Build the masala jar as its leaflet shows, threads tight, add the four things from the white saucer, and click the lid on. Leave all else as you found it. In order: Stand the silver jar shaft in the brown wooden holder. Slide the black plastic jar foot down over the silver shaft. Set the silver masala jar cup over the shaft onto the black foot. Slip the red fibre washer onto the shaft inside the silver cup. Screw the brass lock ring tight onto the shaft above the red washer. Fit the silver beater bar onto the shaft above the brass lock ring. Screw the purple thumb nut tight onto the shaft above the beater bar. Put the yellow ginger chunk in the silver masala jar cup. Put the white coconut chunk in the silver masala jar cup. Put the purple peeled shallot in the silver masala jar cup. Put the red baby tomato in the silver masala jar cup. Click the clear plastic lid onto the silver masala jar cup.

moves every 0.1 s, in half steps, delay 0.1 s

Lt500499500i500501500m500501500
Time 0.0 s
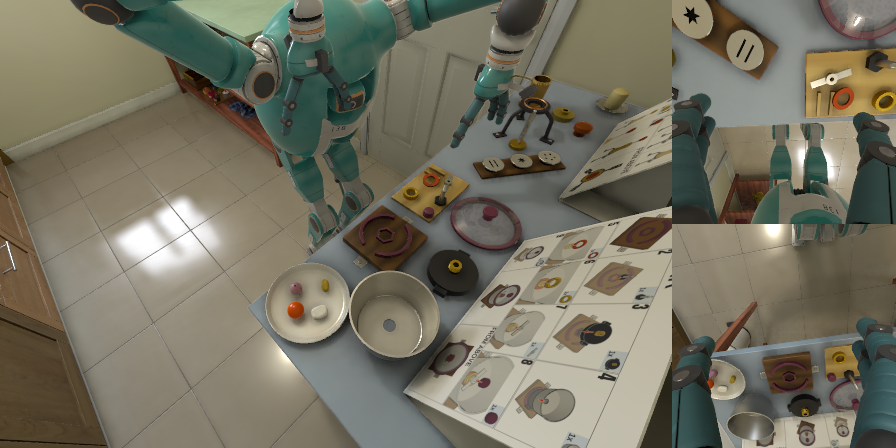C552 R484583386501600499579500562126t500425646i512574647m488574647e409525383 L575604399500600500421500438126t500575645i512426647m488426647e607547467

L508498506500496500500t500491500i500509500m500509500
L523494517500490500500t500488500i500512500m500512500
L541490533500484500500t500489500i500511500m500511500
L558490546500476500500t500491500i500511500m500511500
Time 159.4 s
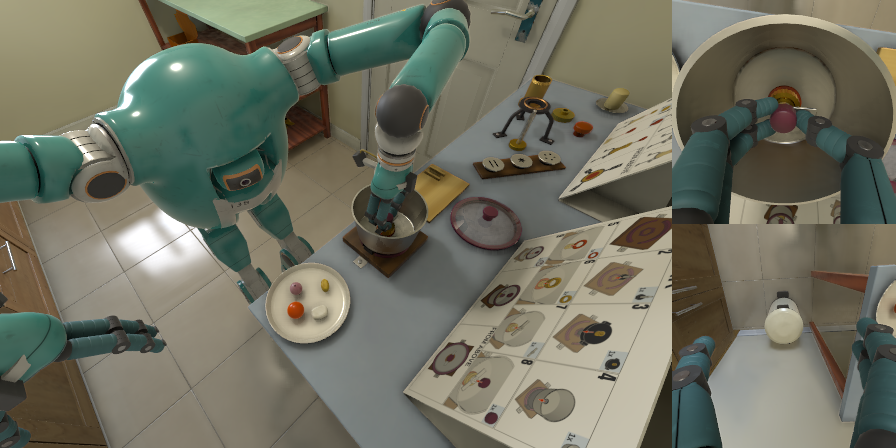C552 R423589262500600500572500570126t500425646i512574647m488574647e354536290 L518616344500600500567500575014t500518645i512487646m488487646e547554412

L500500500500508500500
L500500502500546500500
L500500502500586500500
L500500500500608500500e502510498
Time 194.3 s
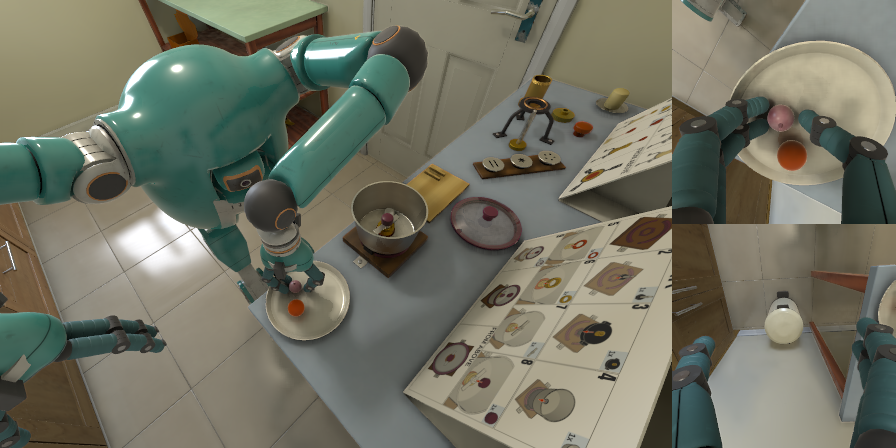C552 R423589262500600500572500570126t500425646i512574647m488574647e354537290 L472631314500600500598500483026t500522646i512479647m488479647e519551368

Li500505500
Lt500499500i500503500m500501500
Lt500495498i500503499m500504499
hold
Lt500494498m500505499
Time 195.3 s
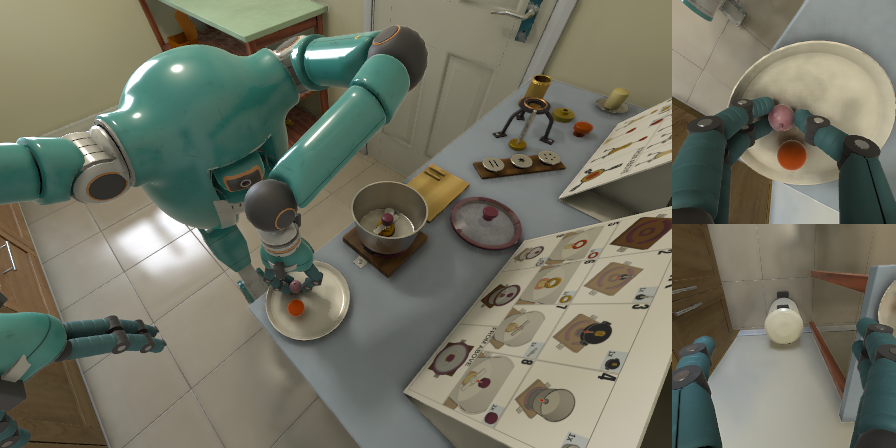C552 R423589262500600500572500570126t500425646i512574647m488574647e354537290 L472631314500600500598500483017t500517646i512483647m488483647e519551368

L502462500502494500500
L504444504506488500500
L519424517512476500500
L535412529516466499500
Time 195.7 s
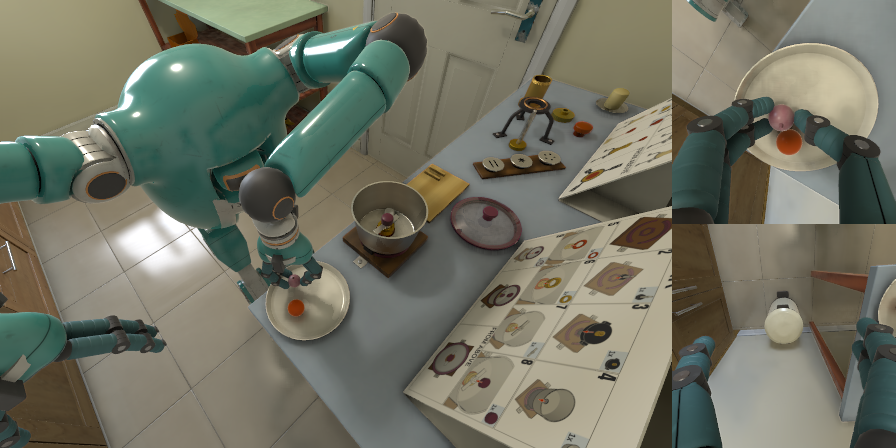C552 R423589262500600500572500570126t500425646i512574647m488574647e354537290 L473624315500600502599500487017t500517646i512483647m488483647e518546370

L552416542518460501500
L564426552518460501500
L572440559518460501500
L576454565520460503500
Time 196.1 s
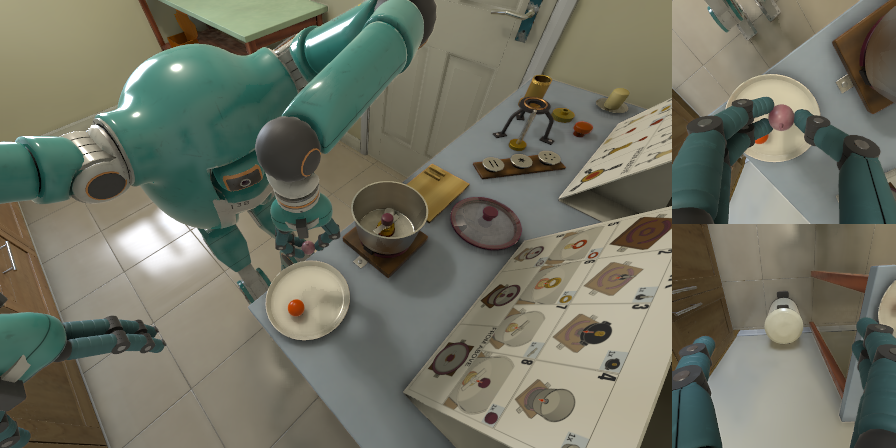C552 R423589262500600500572500570126t500425646i512574647m488574647e354537290 L483606323497599513599501514017t500517646i512483647m488483647e522538379

L581468569518460505500
L585480569518460507500
L585500569518460507500
L580522567516462507500e542516569
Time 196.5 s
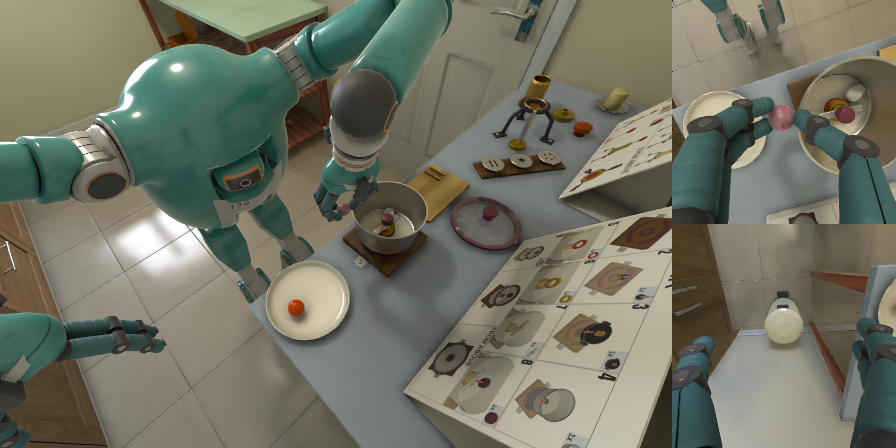C552 R423589262500600500572500570126t500425646i512574647m488574647e354537290 L497599336489597523592501540017t500517646i512483647m488483647e532536394

L564550554514464509500e536524553
L543566534512468510500e529534531
L523556515508480506500
L506534506504490502500
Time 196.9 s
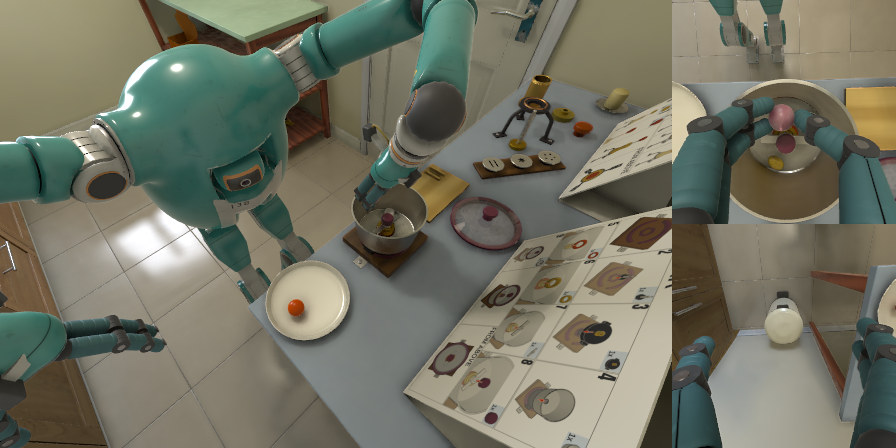C552 R423588262500600500572500570126t500425646i512574647m488574647e354537290 L512605349475593529577501564017t500517646i512483647m488483647e541542406

hold
L498504500
hold
hold
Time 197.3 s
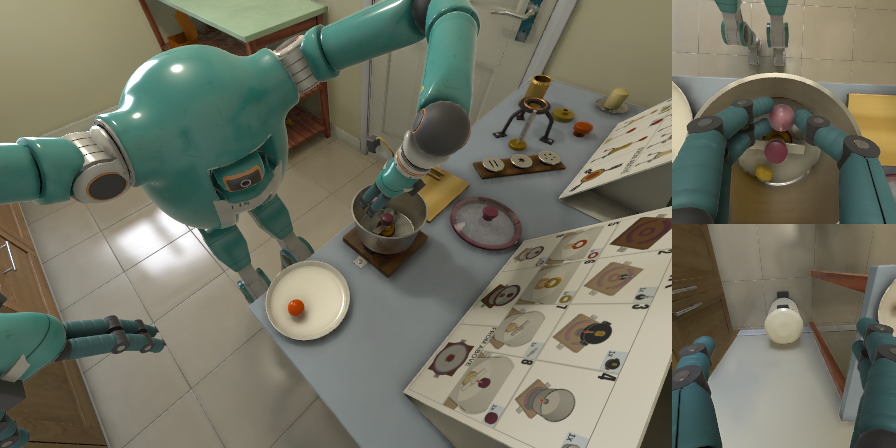C552 R423588262500600500572500570126t500425646i512574647m488574647e354537290 L513612351472591529572500569017t500517646i512483647m488483647e542544406

hold
L500504500
L500508500
L500512500
L500512498
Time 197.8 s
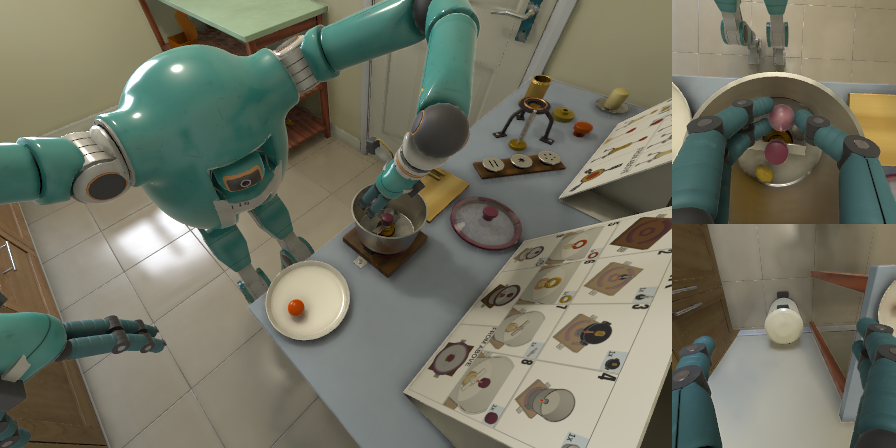C552 R423589262500600500572500570126t500425646i512574647m488574647e354537290 L513612351472591529572500569017t500517646i512483647m488483647e542544406

L500512498
L500512500
L500512500
L500512500
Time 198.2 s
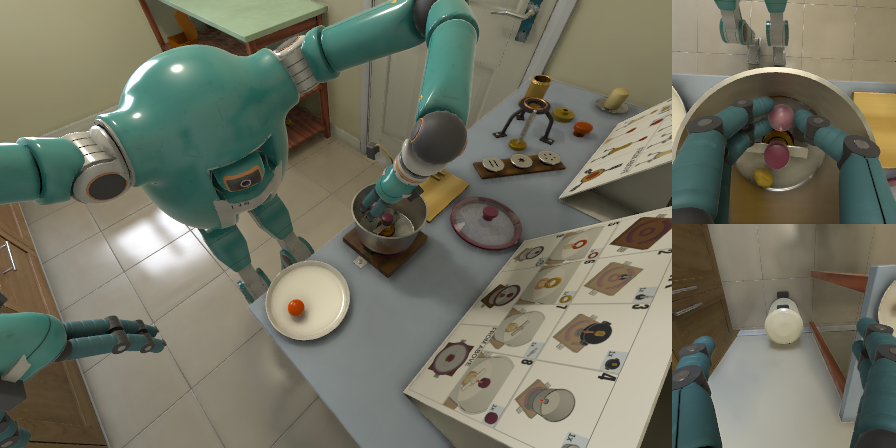C552 R423589262500600500572500570126t500425646i512574647m488574647e354537290 L513615350472591530572500569017t500517646i512483647m488483647e542546405

L500512500t500496499i500504499m500505498
L500512500
L500512500
L500510500
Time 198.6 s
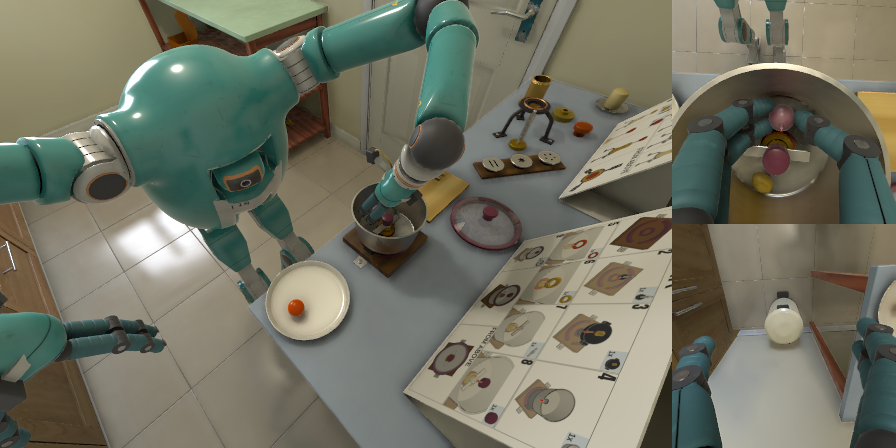C552 R423589262500600500572500570126t500425646i512574647m488574647e354537290 L513618350472591530572500569017t500518646i512483647m488483647e542547405

L500508500
L500506500
hold
hold
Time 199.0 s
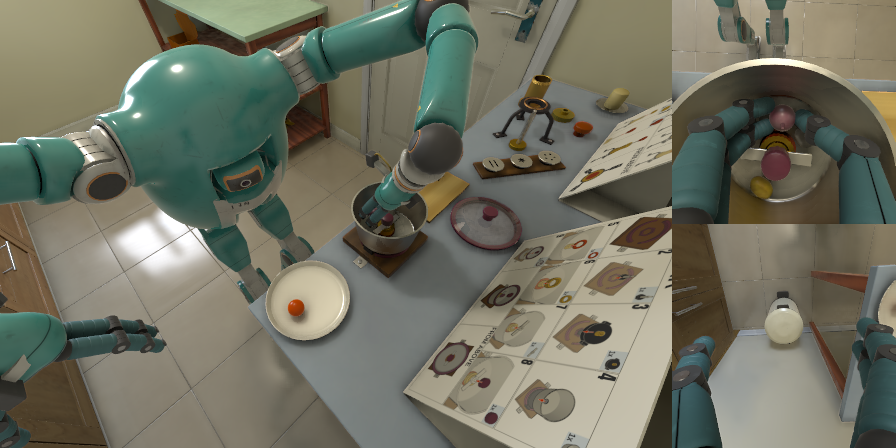C552 R423589262500600500572500570126t500425646i512574647m488574647e354537290 L513620350472591529572500569017t500518646i512484647m488483647e543547404

L500500500
hold
Lt500497499i500501499m500502499
Lt500499500i500501500m500501500
Lt500501500i500499500m500499500
Lt500503500i500497500m500497500
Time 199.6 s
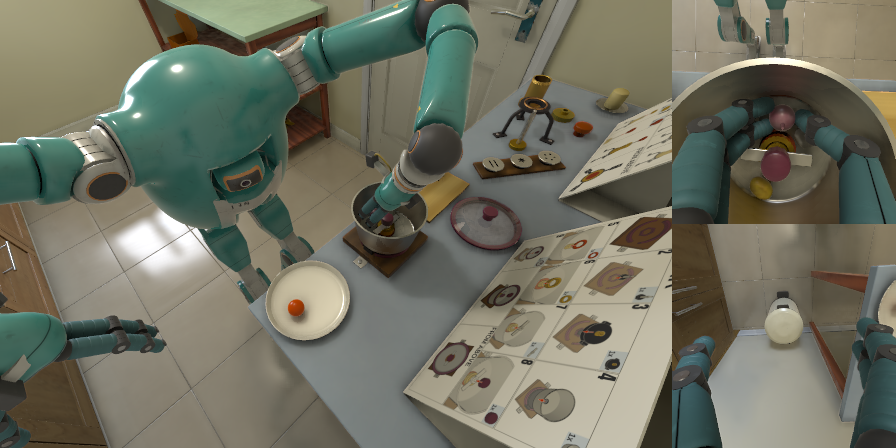C552 R423589262500600500572500570126t500425646i512574647m488574647e354537290 L513620351472591529572500569018t500518646i512483647m488483647e543548404

Lt500504500i500496500m500496500
L500498500t500506500i500494500m500495500
L500490500t500504499i500496500m500497500
L500476500t500502499i500498500
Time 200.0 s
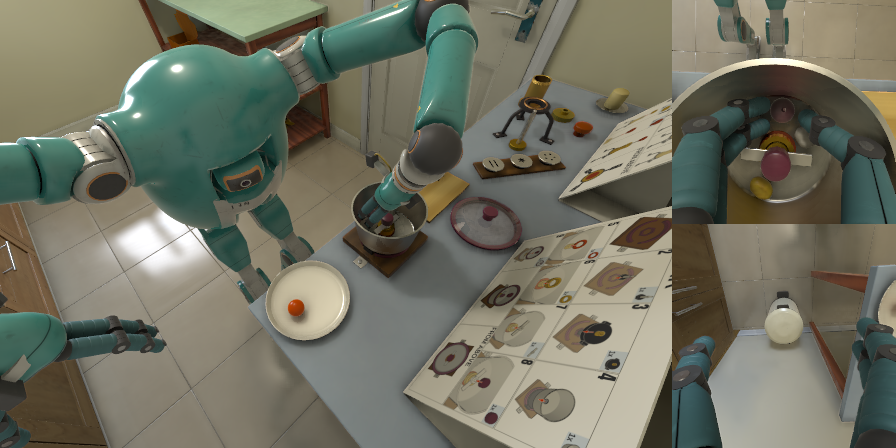C552 R423589262500600500572500570126t500425646i512574647m488574647e354537290 L513619351472591530572500569027t500523647i512479647m488479647e543547404

L502462498500504500500t500500499
L502448496498512498500t500499500
L501438486496528496500
L501434470494548496500
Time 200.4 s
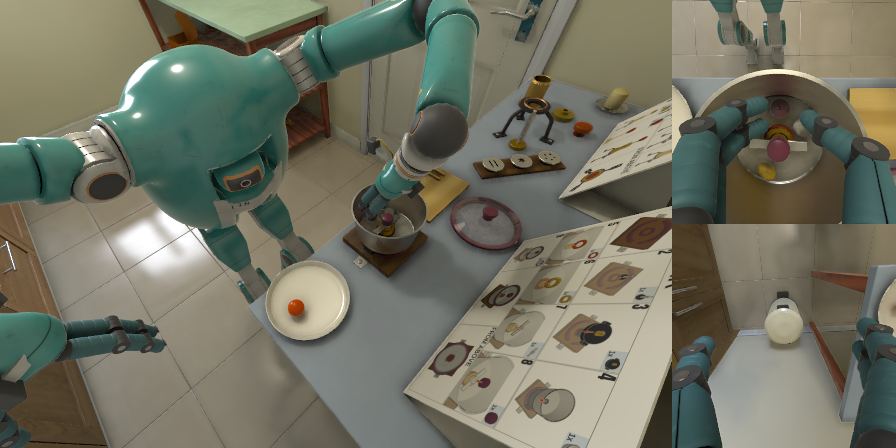C552 R423589262500600500572500570126t500425646i512574647m488574647e354537290 L514612350473592530575500566029t500524646i512478647m488478647e542545405

L494440454490564494500
L484454441488570494500
L472472433488570496500
L462490431488570498500e458492437
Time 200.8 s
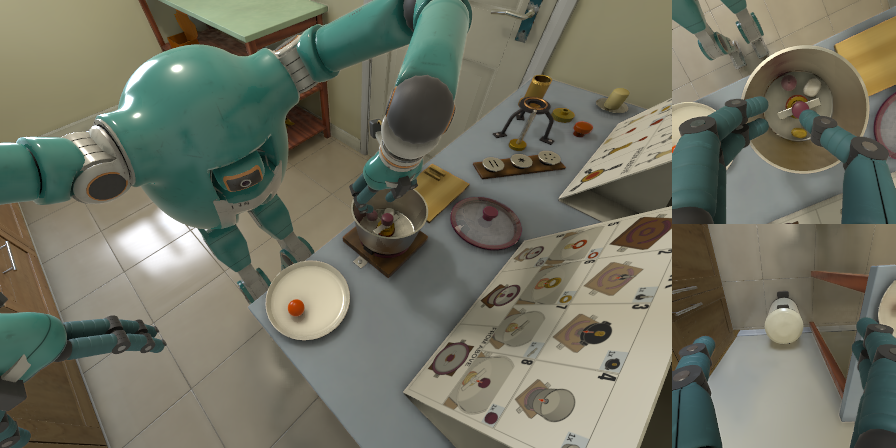C552 R423589262500600500572500570126t500425646i512574647m488574647e354537290 L513599341490594531596501529028t500523646i512478647m488478647e535540396

L458502433488570498500
L454512436488570500500
L452522438488570502500
L452526440488568504500
